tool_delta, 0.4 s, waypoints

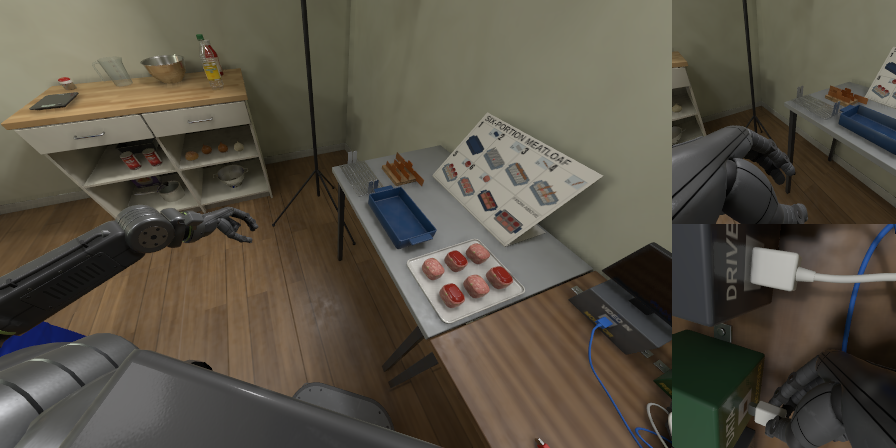R 721 602 12, 23 10 97, 3 99 -11, 4, tips 12 28 104, 20 45 106, 5 44 106, -8 34 49, -15 29 51. L -212 432 345, 65 76 -2, 1 -4 -100, 27, tips 12 -19 105, 20 -59 105, 5 -59 105, -8 -34 55, -18 -33 50. Base. Camera 637, 0 76 65, 100 0 0

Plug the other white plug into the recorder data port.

R507499504500500500496t508543472i495477488m498478484r500500500l501500500 Lt500500500m500499500r500500499l500500500 B500500500
